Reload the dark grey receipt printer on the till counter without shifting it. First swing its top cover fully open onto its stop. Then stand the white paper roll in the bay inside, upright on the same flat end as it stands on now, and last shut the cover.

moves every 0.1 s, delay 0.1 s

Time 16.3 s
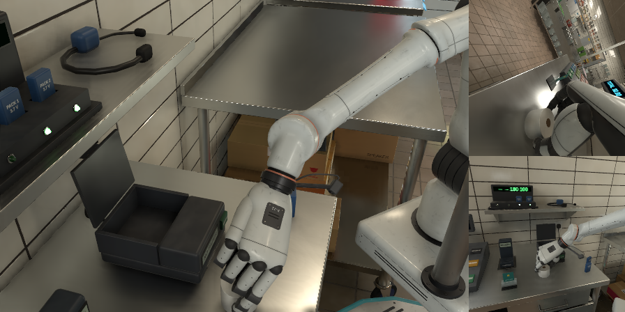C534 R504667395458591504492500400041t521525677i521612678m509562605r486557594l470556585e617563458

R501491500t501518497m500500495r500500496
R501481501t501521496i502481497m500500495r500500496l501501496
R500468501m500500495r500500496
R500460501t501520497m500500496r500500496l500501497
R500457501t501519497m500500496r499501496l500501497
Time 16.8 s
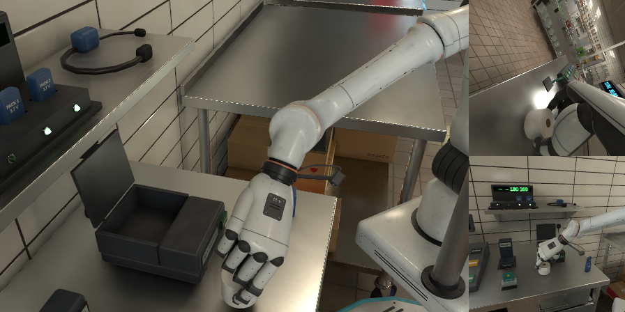C534 R504658395458590503492500400039t521526676i522610678m509561597r486557587l470557578e622562459

R499460502m500500496r499501496l500501497
R494465506500502500500t501520497m500500496r500501496l500501497
R487471512500504500500m500501496r500501497l500501497
R479480518500507499500
R472487524500509499500m500502498r499502498l500501498
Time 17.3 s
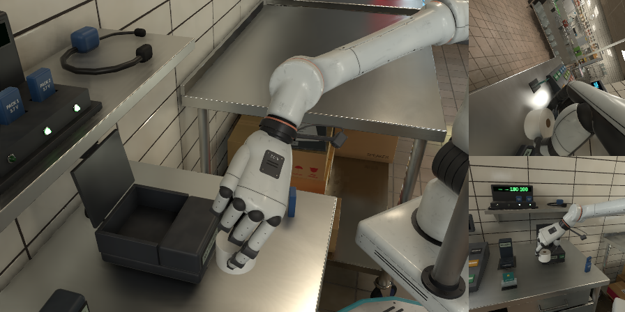C534 R501640397458590505489500401039t522525677i522610678m509562591r486558582l469558574e624562460

R466494528500510500500
R464497531500511501500
R463499532500512501500r500502499
R463500531500512501500
R463503531501511501500
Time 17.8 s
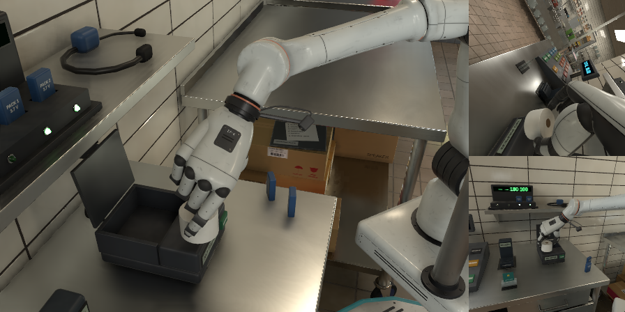C534 R481637414461591513468500405040t522525677i522610678m509564589r486561579l469559572e611564459

R463505532501510502500
R463506531501510502500
R464506531501510501500
R471505524500508501500
R480503518500505502500
